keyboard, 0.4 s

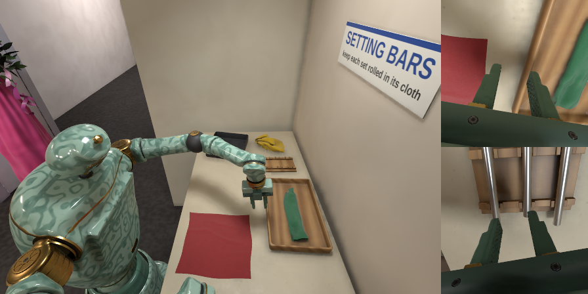R -77 689 173, 0 100 1, -11 -1 99, 35. L 118 698 585, 13 99 -1, 99 -13 -10, 35. Base. Camera 786, -3 57 82, 100 5 0

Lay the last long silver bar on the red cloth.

R> a34 f29 s29 e9
